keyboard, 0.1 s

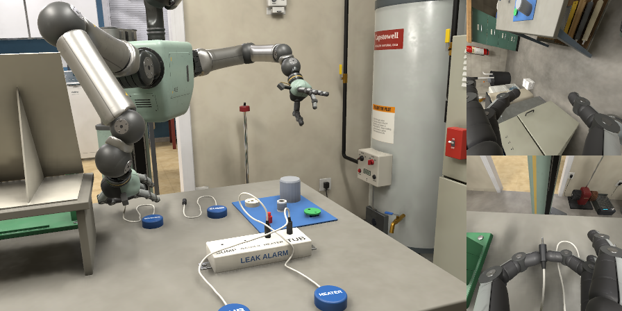R -304 353 1041, -15 64 75, 94 -14 31, 6, tips 0 -14 129, 23 77 145, 0 10 131, -23 80 145. L 265 211 1514, 16 71 -68, -39 68 62, 80, tips 0 50 145, 23 -103 129, 0 -48 146, -23 -103 129. Base. Camera 391, -1 23 97, 100 4 0

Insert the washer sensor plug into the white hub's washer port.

R> d2 r8 s2 x6
